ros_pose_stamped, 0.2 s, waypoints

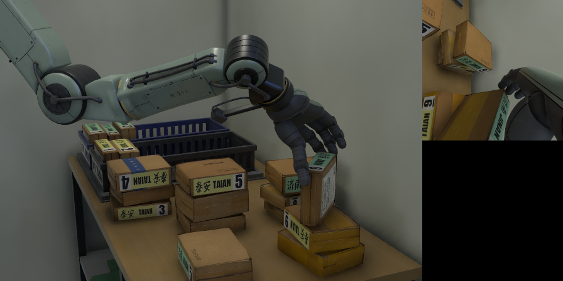R 635 -434 178, 30 -40 -87, 79 61 -1, 115, tips 20 -31 137, 27 143 137, 6 144 138, -17 145 133. Base. Camera -22 -1221 521, 46 84 -27, 88 -48 -1
pose: {position: {x: 0.6349, y: -0.4339, z: 0.1785}, orientation: {x: 0.425, y: 0.868, z: -0.116, w: 0.230}}
gripper: {position: 0.1152}
thumb: {thumb_x: 0.0199, thumb_y: -0.0309, thumb_z: 0.1369}
index: {index_x: 0.0272, index_y: 0.1432, index_z: 0.1369}
middle: {middle_x: 0.0056, middle_y: 0.1435, middle_z: 0.1383}
ring: {ring_x: -0.0166, ring_y: 0.1446, ring_z: 0.1332}
base: {forward: 0.0000, left: 0.0000, turn_left: 0.000}

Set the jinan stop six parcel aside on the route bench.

pose: {position: {x: 0.6386, y: -0.4392, z: 0.1792}, orientation: {x: 0.441, y: 0.891, z: -0.045, w: 0.102}}
gripper: {position: 0.1147}
thumb: {thumb_x: 0.0198, thumb_y: -0.0313, thumb_z: 0.1364}
middle: {middle_x: 0.0056, middle_y: 0.1436, middle_z: 0.1382}
ring: {ring_x: -0.0165, ring_y: 0.1439, ring_z: 0.1331}
base: {forward: -0.0001, left: 0.0000, turn_left: 0.000}
